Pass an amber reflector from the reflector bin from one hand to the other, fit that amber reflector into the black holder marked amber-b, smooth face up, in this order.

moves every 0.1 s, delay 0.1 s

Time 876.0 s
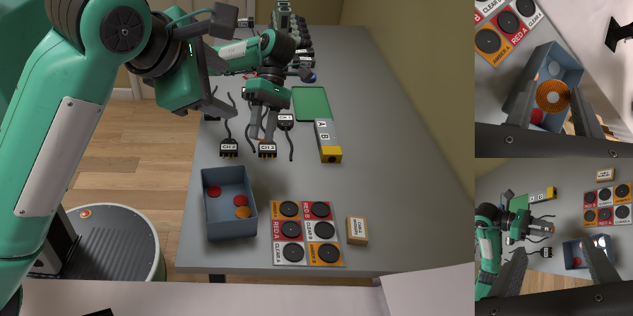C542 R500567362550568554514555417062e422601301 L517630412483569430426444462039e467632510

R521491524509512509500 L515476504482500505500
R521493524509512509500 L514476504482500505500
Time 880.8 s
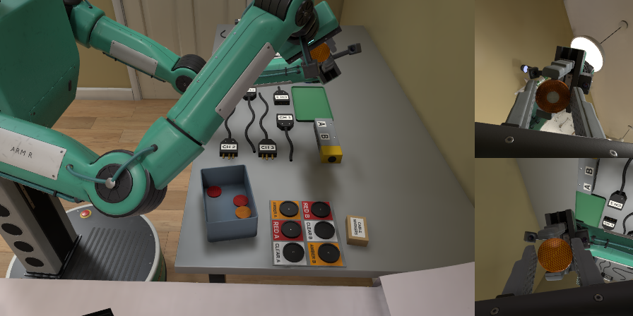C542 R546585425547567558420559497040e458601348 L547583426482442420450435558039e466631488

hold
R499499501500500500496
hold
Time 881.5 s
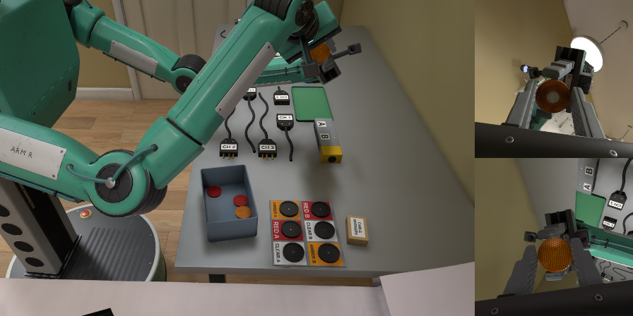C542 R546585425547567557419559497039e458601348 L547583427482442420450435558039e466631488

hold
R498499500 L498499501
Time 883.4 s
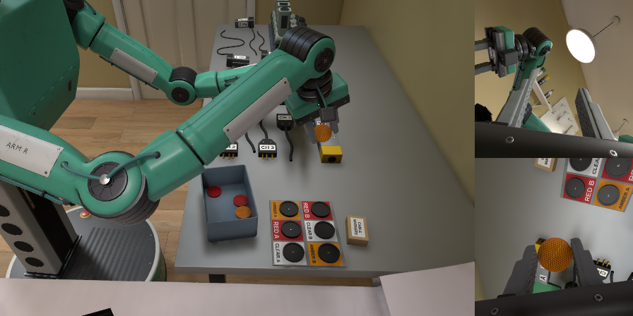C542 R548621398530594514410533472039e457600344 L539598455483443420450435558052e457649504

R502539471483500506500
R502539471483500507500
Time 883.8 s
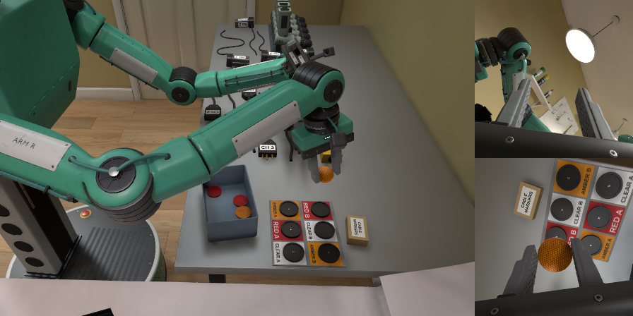C542 R550638385520597489407515466039e458602348 L539598455482442420450435558052e457649504

R502539477487500504500
R502539481490500503500
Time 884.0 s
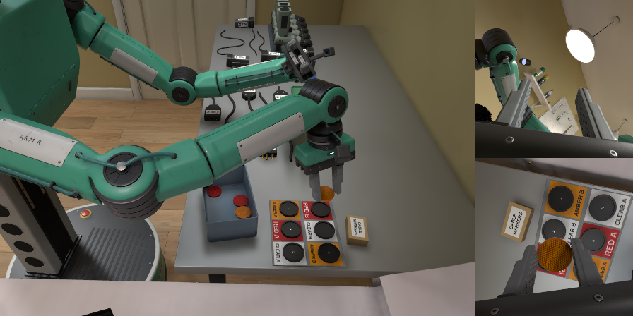C542 R551647379515596478407507464039e458603350 L539598455482442420450435558052e457649503

R501539487494500502500
R501537492
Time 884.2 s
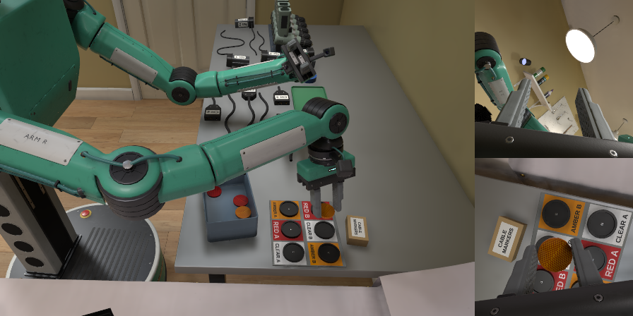C542 R551656375513595470407501464039e459606353 L539598455482442420450435558052e457649503

R500530494
R500520496
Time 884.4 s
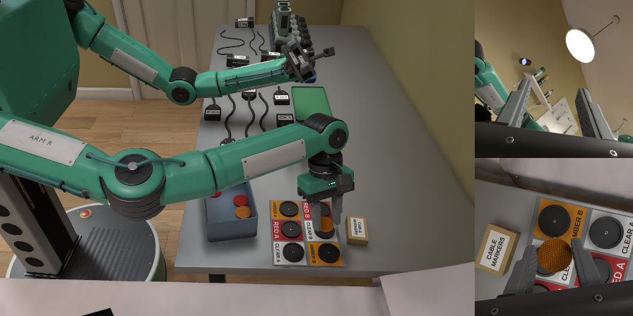C542 R552664373512594468407500464039e459609354 L539598455482442420450435558052e457649503

R499509499
hold
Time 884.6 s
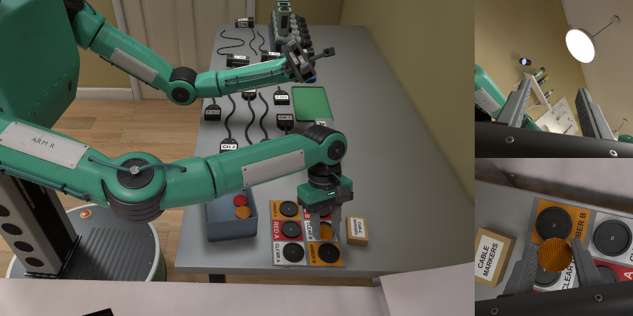C542 R552669372512594468407500464039e458611355 L539598455482442420450435558052e457649503

hold
hold
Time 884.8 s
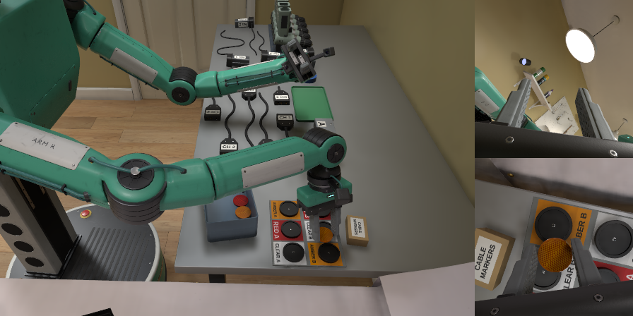C542 R552670372512594468407500464039e458611355 L539598455482442420450435558052e457649503

hold
R499499500
hold
hold
L499499500
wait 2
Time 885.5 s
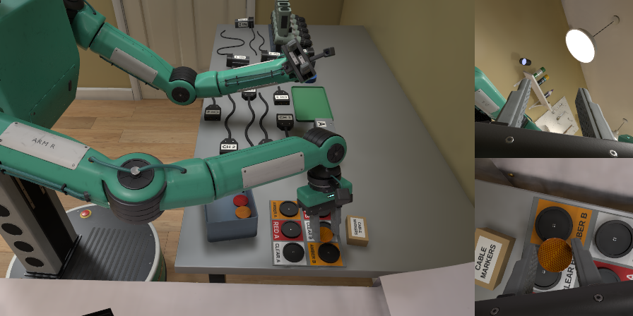C542 R552670372512594468407500464039e458611355 L539598455482442420450435558052e457649503

hold
R500500496
R501502491
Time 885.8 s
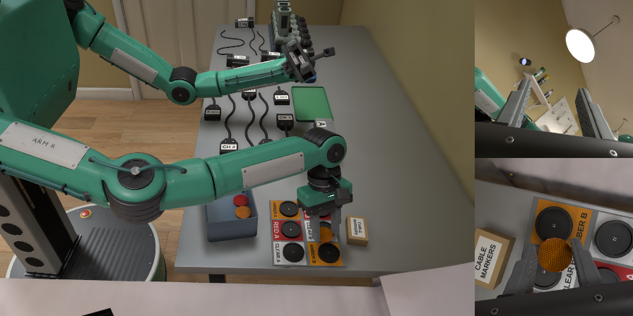C542 R552670372512594468407500464039e458611355 L539598455482442420450435558052e457649503

R502503487
R503504484
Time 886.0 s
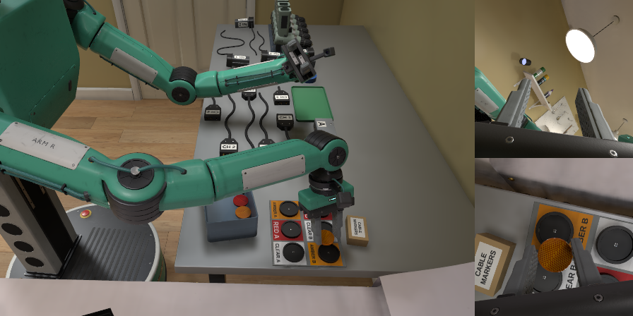C542 R553671370512594468407500464039e458611355 L539598455482442420450435558052e457649503

R503504485
R502503489499500499500
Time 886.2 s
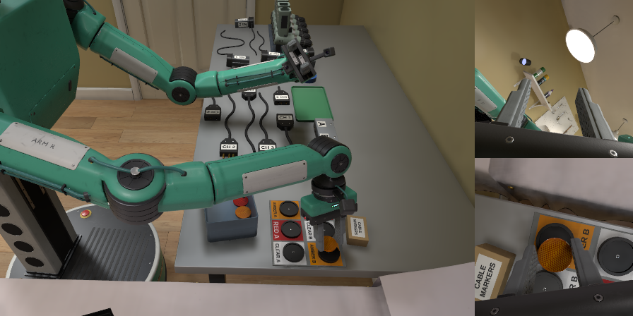C542 R554672366512594468407500464039e458611355 L540598455482442420450435558052e457649503

R500503494 L498499500
R499503498
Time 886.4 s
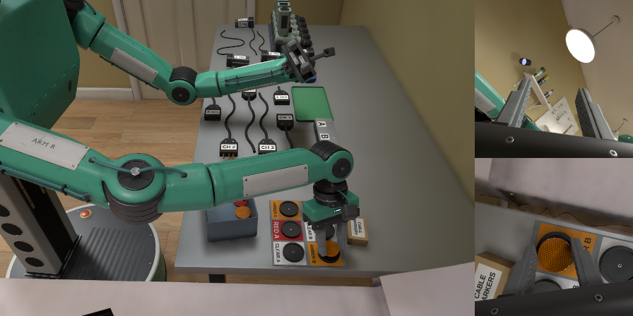C542 R555673364513594468407500464039e458612355 L540598455482442420450435558052e457649503

R498502500
hold
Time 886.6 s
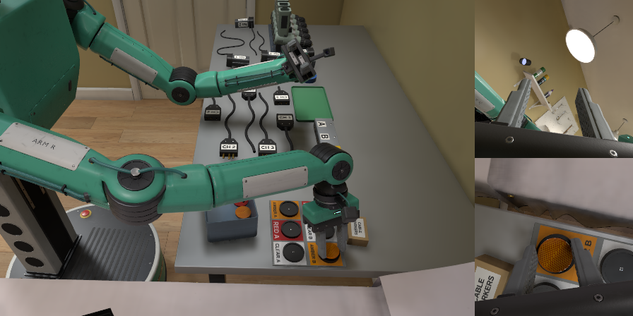C542 R555674364513594468407500464039e458612355 L539598455482442420450435558052e457649503

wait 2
R498500500
R498501500
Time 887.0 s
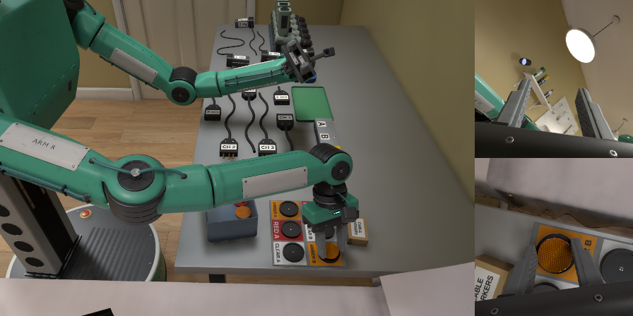C542 R555674364513594468407500464039e458612355 L539598455482442420450435558052e457649503

R498502500
R498502500
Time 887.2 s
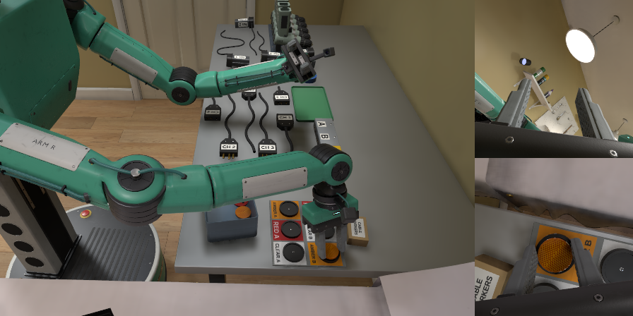C542 R555674364513594468407500464039e458612355 L539598455482442420450435558052e457649503

hold
hold
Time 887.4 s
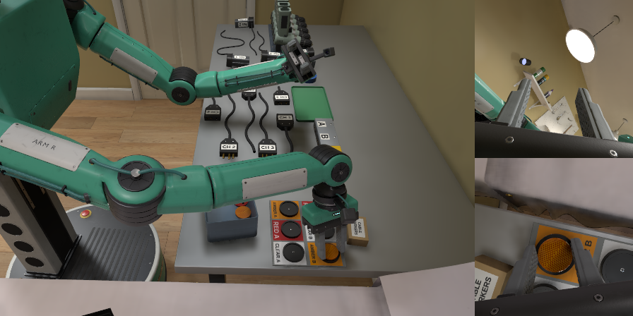C542 R555675364513594468407500464039e458613355 L539598455482442420450435558052e457649503

R498500500500500500510
R498500500500500500507
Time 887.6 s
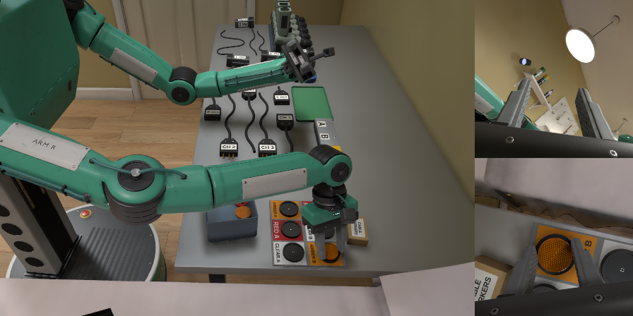C542 R555675364513594468407500464039e458613355 L539598455482442420450435558052e457649503

hold
hold
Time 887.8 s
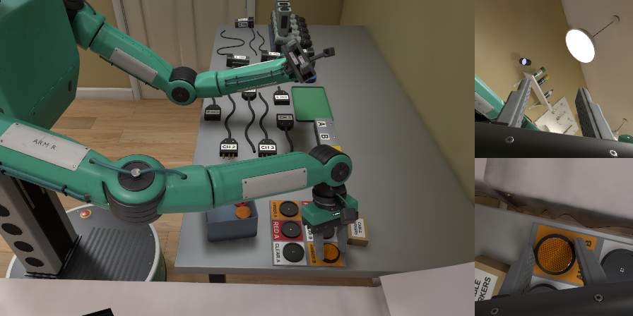C542 R555675364513594467407500464046e458613355 L539598455482442420450435558052e457649503

R499500500
hold
hold
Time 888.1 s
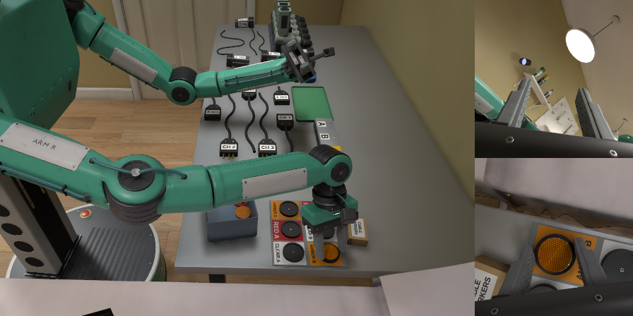C542 R555675364513594467407500464046e458613356 L539598455482442420450435558052e457649503

hold
R499497500
R498494500
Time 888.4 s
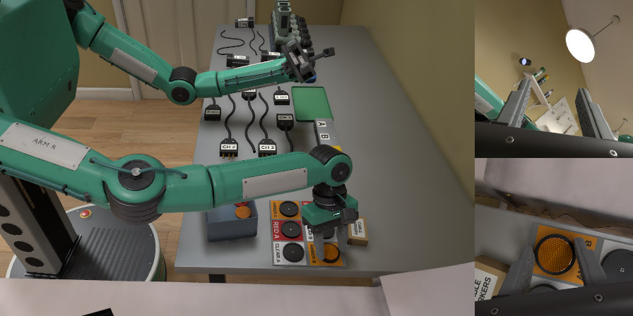C542 R555675364513594467407500464046e458613356 L539598455482442420450435558052e457649503

R498493500
hold
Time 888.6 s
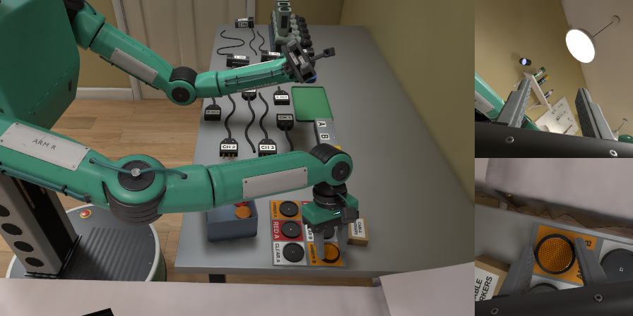C542 R555674364513594467407500464046e458612355 L540598455482442420450435558052e457649503

hold
hold
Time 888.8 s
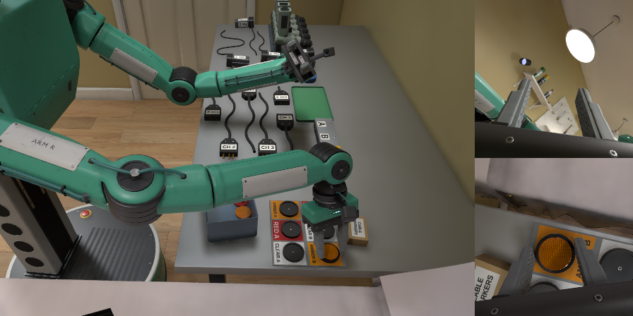C542 R555673364513594468407500464046e458612355 L539598455482442420450435558052e457649503

R500499499500500500468
R500499498
R500500499
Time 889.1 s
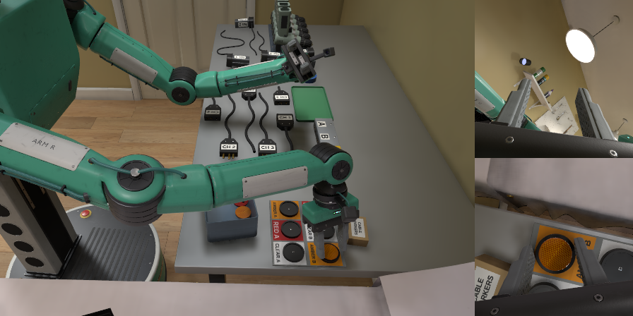C542 R555673364513594468407500464042e458612355 L539598455482442420450435558052e457649503

R499501500
R498503500
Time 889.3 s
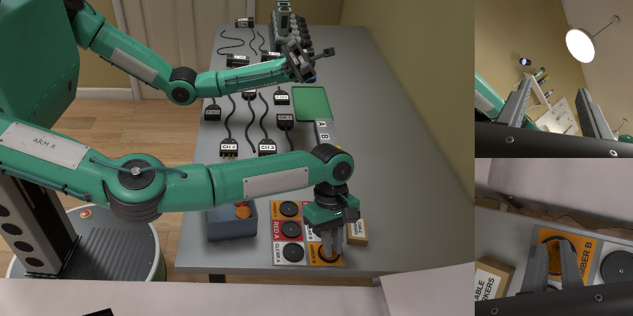C542 R555674363513594468407500464014e458612356 L539598455482442420450435558052e457649503

R498504500
R498503500
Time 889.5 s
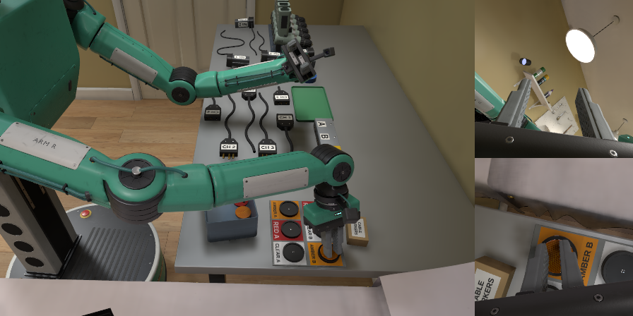C542 R555674363513594468407500464014e458612356 L539598455482442420450435558052e457649503

R498504500
hold
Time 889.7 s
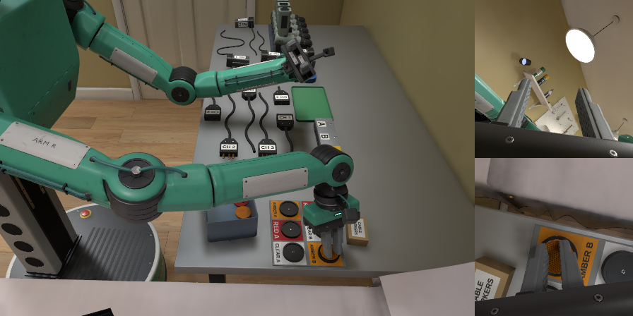C542 R555674363513594467407500464014e458612356 L539598455482442420450435558052e457649503

R498502500
R498498500
R498493500
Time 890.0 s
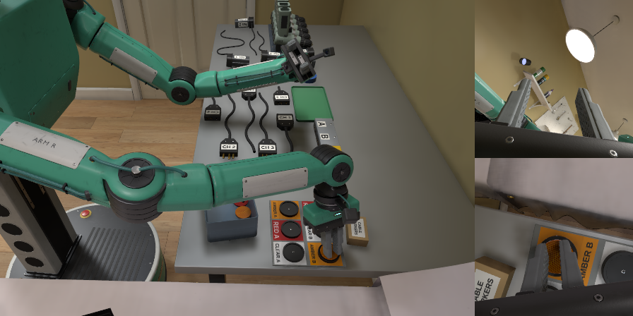C542 R555674363513594467407500464014e458612356 L539598455482442420450435558052e457649503

R498486499
R498481500
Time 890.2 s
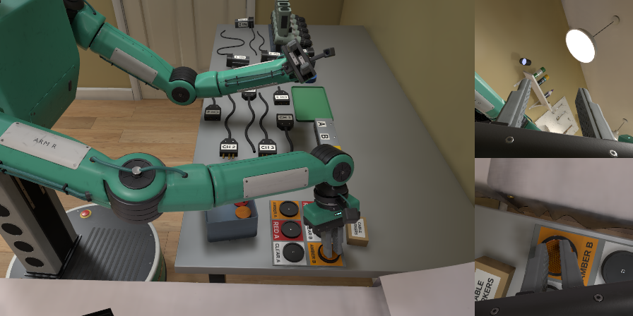C542 R555674363513594467407500464014e458612356 L540599455482442420450435558052e457649503

R498486501
hold
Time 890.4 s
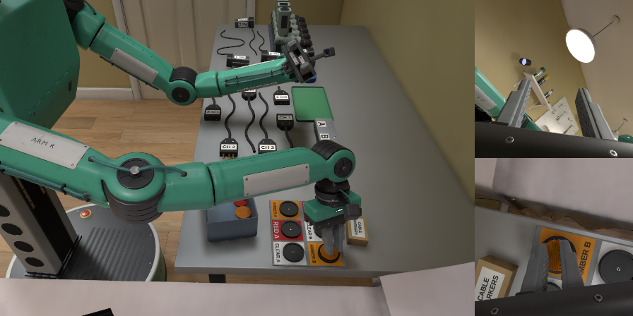C542 R555670363513594468407500464014e458610354 L539598455482442420450435558052e457649503

hold
hold
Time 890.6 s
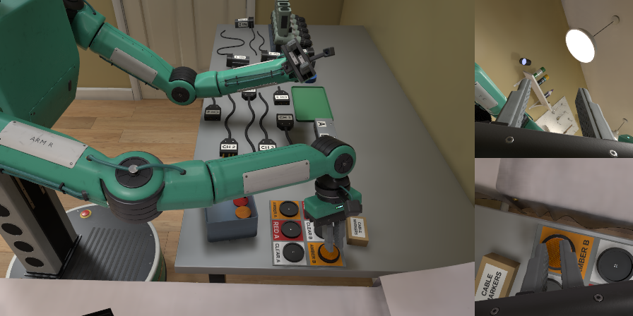C542 R555669363513594468407500464014e458610354 L539598455482442420450435558052e457649503

R497487501500500500540
R497475503500500500540
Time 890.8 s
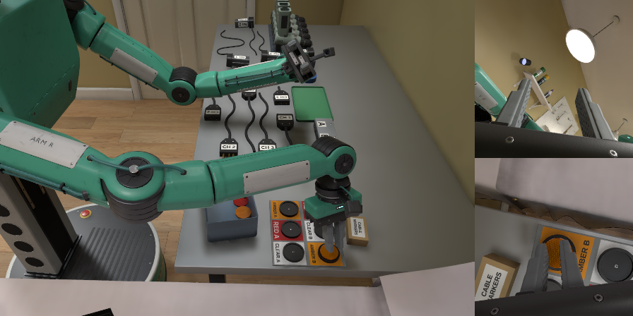C542 R555669363513594468407500464014e458610354 L539598455482442420450435558052e457649503

R497465505500500500540
R496462506500500500540
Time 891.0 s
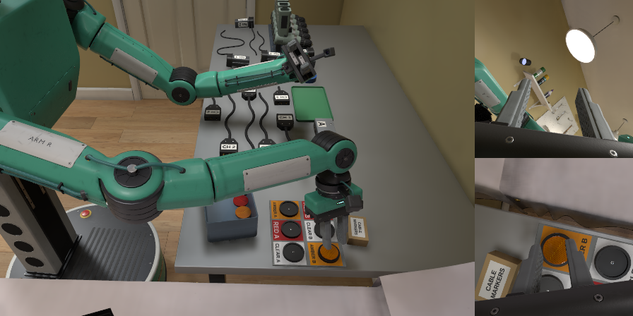C542 R555664364513594468407500464038e458608353 L539598455482442420450435558052e457649503

R496460506500500500525e503485502
R496461506e503486504
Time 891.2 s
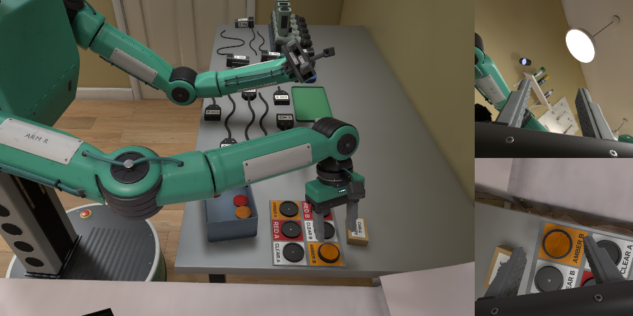C542 R554656365513594467407500464077e459604352 L539598455482442420450435558052e457649503

R497468505
R498476504
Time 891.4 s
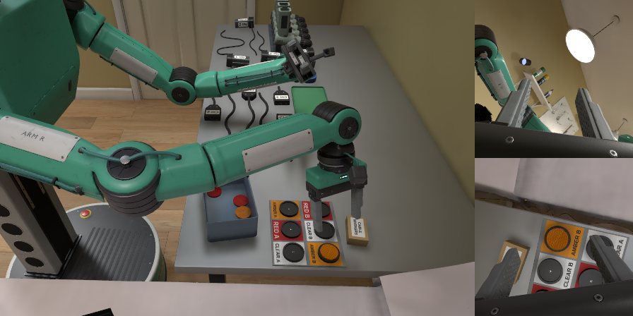C542 R554648366513594468407500464081e459601351 L539598455482442420450435558052e457649503

R498488502
hold
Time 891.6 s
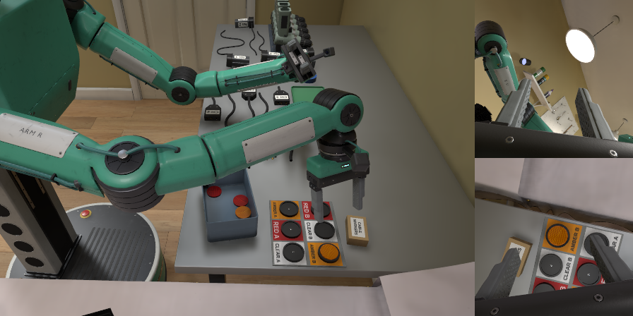C542 R554643367513594468407500464081e459599352 L539598455482442420450435558052e457649503

hold
hold
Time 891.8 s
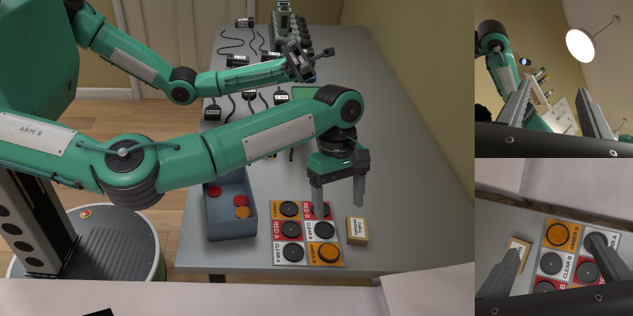C542 R554642367513594468407500464081e459598352 L539598455482442420450435558052e457649503

hold
hold
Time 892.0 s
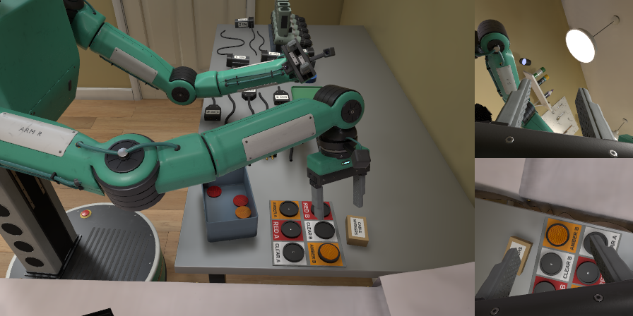C542 R554642367513594468407500464081e459598352 L539598455482442420450435558052e457649503

hold
hold
